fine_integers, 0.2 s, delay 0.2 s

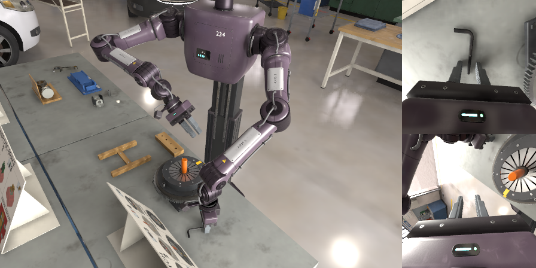R 359 59 292, 0 74 -67, 0 -67 -74, 26. L 530 206 12, 0 0 -100, -78 -63 0, 30. Base. Camera 1138 446 951, -72 -34 -61, -46 89 5
35942,5919,29242,-23013,36,-33,2631,52998,20644,1237,28317,-13495,-13,2970,0,0,0

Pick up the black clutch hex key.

35904,5906,29191,-23019,19,-41,2631,53001,20662,1255,28311,-13526,6,0,-4,23,0
